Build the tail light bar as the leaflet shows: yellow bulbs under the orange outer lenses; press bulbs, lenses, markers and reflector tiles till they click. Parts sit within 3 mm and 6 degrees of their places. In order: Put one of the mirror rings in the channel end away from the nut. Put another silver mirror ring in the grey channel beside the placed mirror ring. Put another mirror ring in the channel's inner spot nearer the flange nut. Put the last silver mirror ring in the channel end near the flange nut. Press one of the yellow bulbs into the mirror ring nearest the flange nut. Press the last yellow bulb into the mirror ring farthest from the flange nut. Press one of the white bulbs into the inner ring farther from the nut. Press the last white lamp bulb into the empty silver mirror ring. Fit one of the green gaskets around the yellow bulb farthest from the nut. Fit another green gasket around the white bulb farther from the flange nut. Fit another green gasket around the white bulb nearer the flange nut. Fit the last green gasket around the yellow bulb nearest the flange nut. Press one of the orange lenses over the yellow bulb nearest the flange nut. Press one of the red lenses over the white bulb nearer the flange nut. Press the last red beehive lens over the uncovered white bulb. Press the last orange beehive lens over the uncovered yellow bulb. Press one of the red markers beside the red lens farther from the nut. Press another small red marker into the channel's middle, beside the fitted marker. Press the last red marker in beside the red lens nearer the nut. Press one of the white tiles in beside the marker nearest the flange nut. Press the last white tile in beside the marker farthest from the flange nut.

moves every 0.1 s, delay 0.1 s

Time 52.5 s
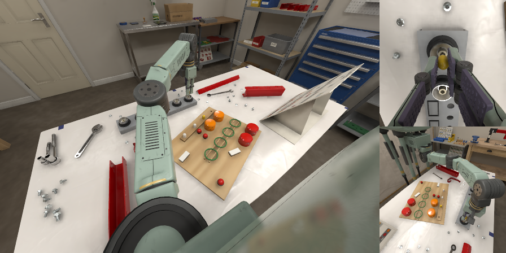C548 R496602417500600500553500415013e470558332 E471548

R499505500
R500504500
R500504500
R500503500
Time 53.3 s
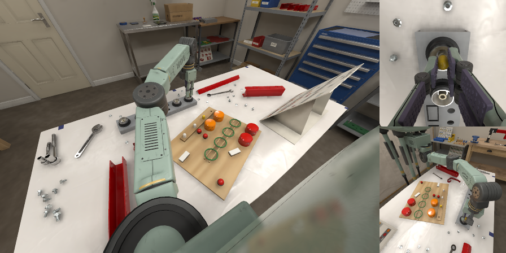C548 R496605417500600500553500415013e469560332 E471548

R500512500
R500512500
R500513500
R500512500
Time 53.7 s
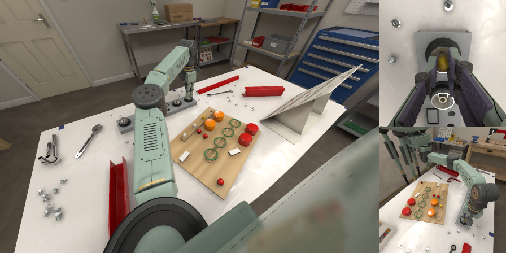C548 R496607418500600501553501415013e468561333 E471548

R500506500
R500499500
R500498500
hold
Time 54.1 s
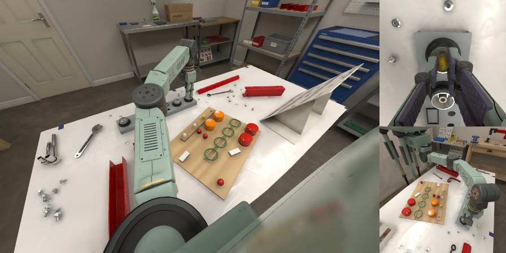C548 R496607417500600500553500415013e468561332 E471548

hold
R500498500500500500514
hold
hold
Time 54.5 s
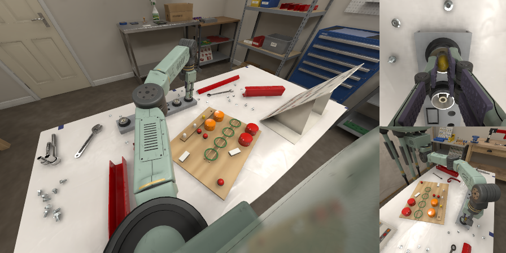C548 R496606417500600500553500415015e468560332 E471548

hold
hold
hold
R500494499
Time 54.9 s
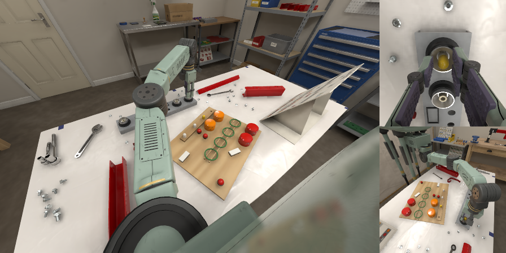C548 R496606417500600500553500415027e468560332 E471548

R500483499
R505480490
R514487474
R519494461
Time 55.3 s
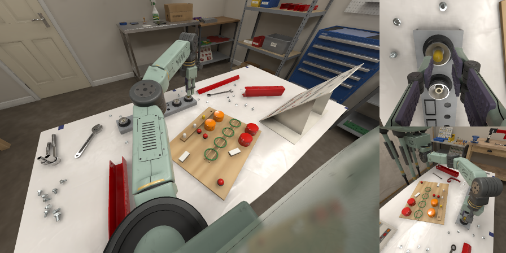C548 R498600414500600500553500415027e467557332 E471548

R522498454
R524499452
R524500453
R522500457e485502493
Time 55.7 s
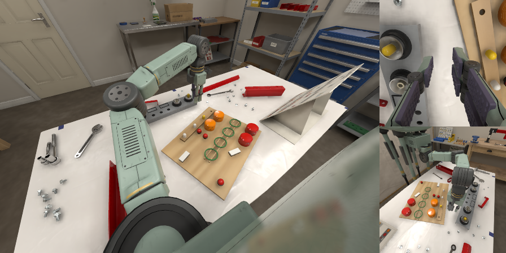C548 R508599394500600501553501415027e453556326 E471548

R519500461e489503495
R516500467
R512500475
R509500484
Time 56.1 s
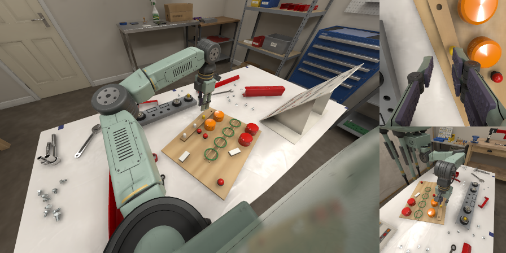C548 R516599378500600501553501415027e447556323 E471548

R504500493
hold
hold
hold
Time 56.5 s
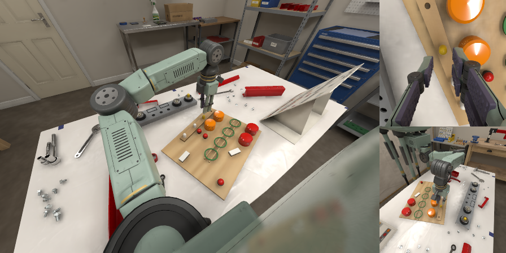C548 R517599375500600500553500415027e446556322 E471548

R500511500500500500494
R500522500
R500526500
R500525500
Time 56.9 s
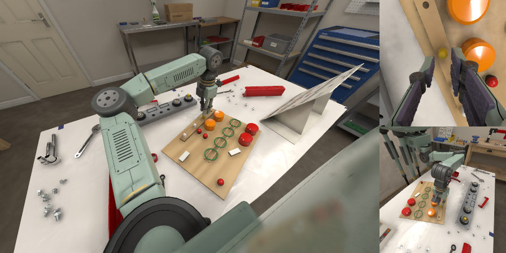C548 R517605375500600500553500415021e446558323 E471548

R500519500
R500513500
R500507500
hold
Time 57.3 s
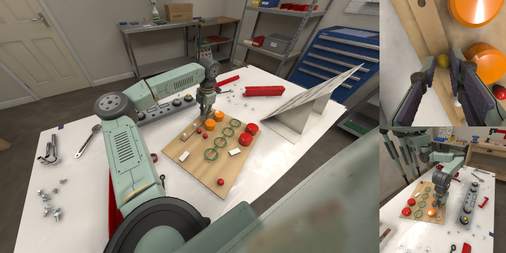C548 R517613375500600500553500415021e445562323 E471548

hold
hold
R500500500500500500478
hold
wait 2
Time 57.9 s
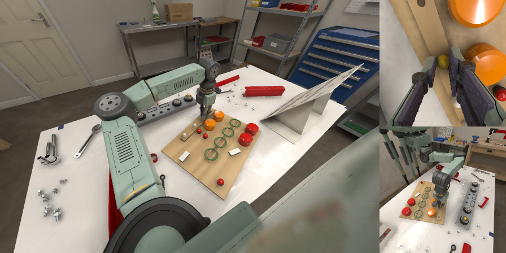C548 R517613375500600500553500415015e444562323 E471548

hold
hold
hold
hold
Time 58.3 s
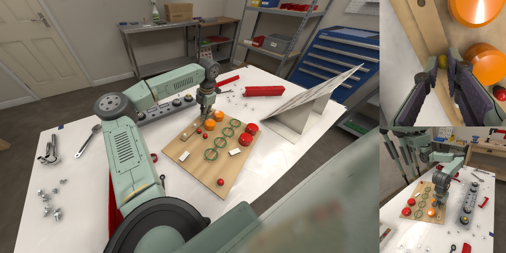C548 R517613375500600500553500415013e444562323 E471548

R500494500
R500482500
R497470499
R491461499
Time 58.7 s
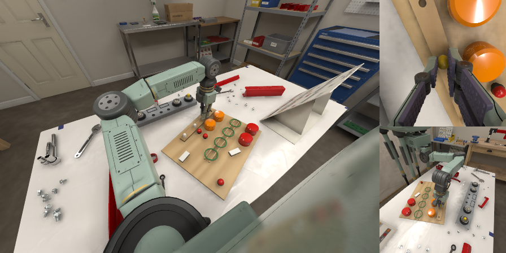C548 R517609375500600500553500415013e445561323 E471548

R479464499e491472487
R464477496e479476479
R452488495e471490476
R449497495
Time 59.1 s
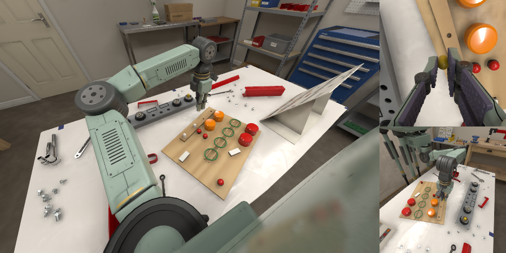C548 R508595375500600501553501415013e440551317 E471548

R448500496
R447500496
R447500495
R449501495
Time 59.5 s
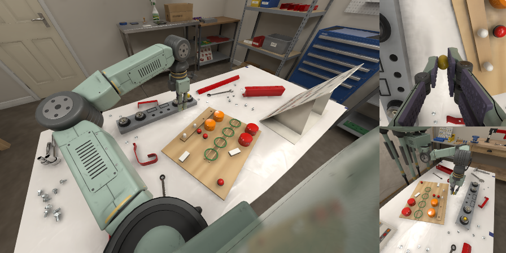C548 R485594372501600500553500415013e427552306 E471548

R449500495e480497473
R449500495e483490471
R448500495e485494474
R448500496
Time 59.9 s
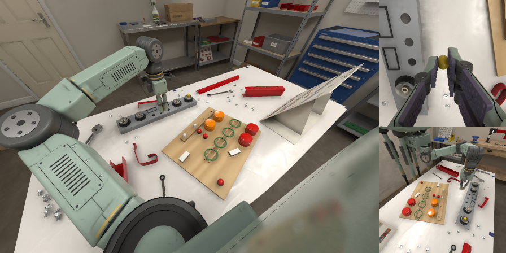C548 R462595370500600500553500415013e417551293 E471548

R449500496
R448500495
R449500495
R448500495
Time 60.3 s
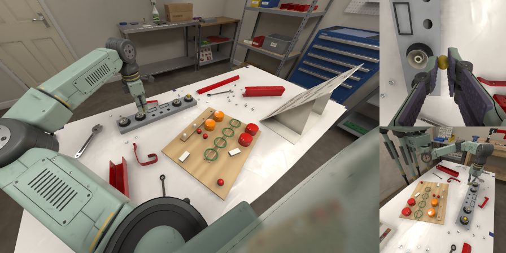C548 R440595368501600500553500415013e412552284 E471548

R451503496
R458507496
R470511497
R483516499
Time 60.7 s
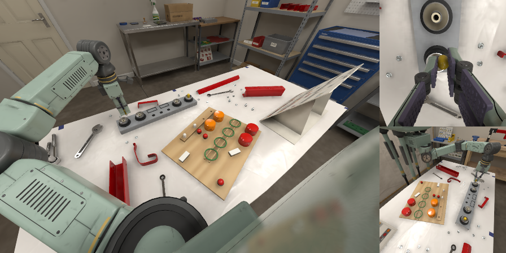C548 R419596366501600500553500415013e409554278 E471548

R494514500
R498506500
hold
hold
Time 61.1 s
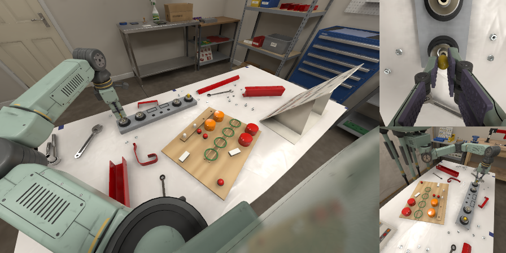C548 R414601366500600500553500415013e408557277 E471548

R500504499
R499507499
R499507500
R500505500
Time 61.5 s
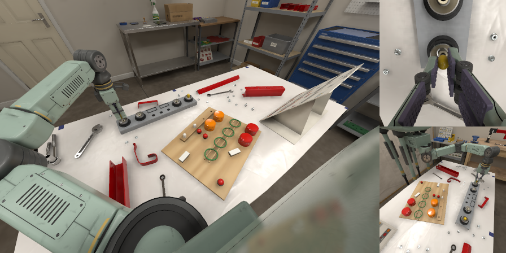C548 R414603365500600500553500415013e407558277 E471548

R500505500
R500504500
hold
R500501500
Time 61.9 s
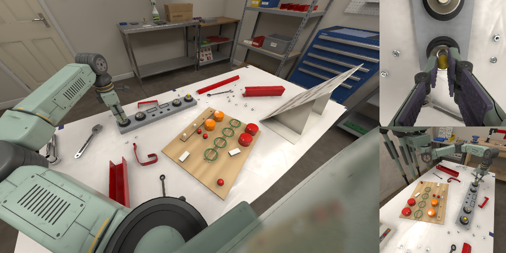C548 R414605365500600500553500415013e407559276 E471548

hold
hold
R500506500
R500511500
R500511500
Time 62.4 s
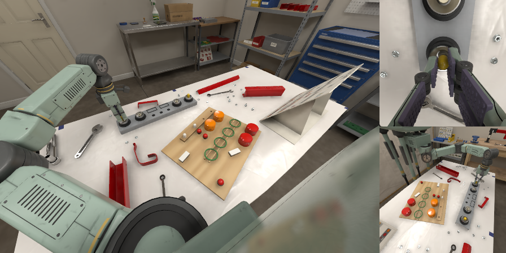C548 R414606365500600500553500415013e407559276 E471548

R500511500
R499512500
R499511500
R499505500
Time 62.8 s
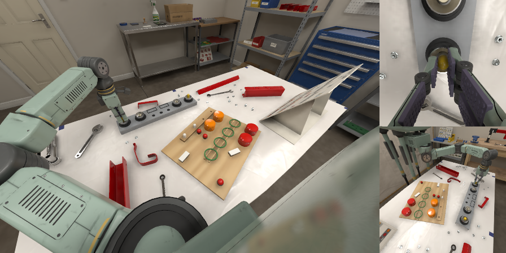C548 R413607366500600501553501415013e406560277 E471548

R499499500
R500497500
hold
hold
R499497500500500500514
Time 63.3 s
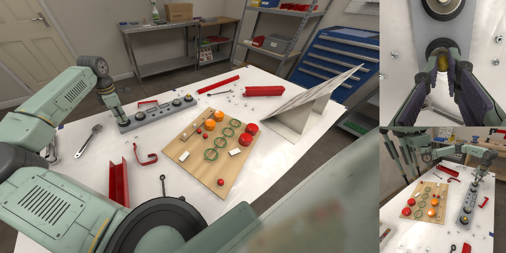C548 R414607365500600500553500415013e407560276 E471548

hold
hold
hold
hold
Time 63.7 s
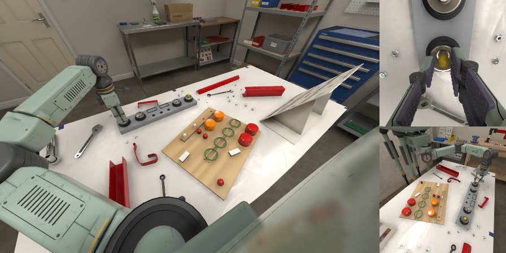C548 R413606365500600500553500415027e407559276 E471548

hold
R501494500
R501483500
R511480497
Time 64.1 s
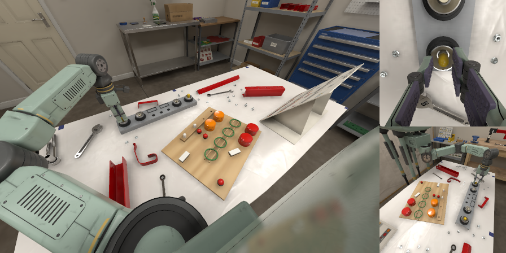C548 R414604365500600500553500415027e407559276 E471548

R530488491
R544495488
R550498487
R551500486
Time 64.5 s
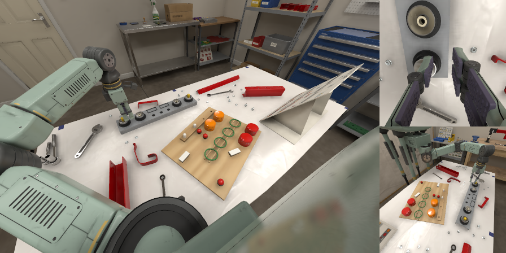C548 R427599362500600501553501415027e407555275 E471548

R552501486
R551500486
R551500486
R551500487
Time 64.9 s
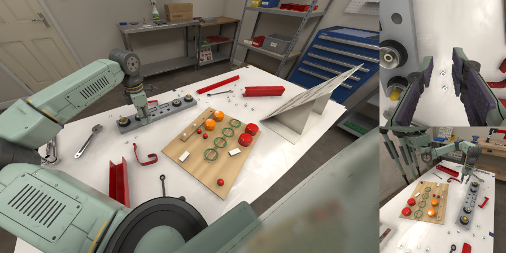C548 R450599355499600501553501415027e408553276 E471548

R551500487
R551500486
R550500486
R547500487
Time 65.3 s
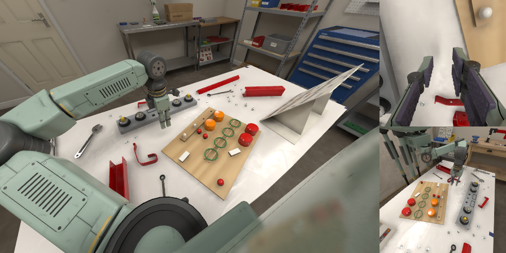C548 R472599349500600501553501415027e412550282 E471548

R542500489
R535500491
R526500493
R516500495
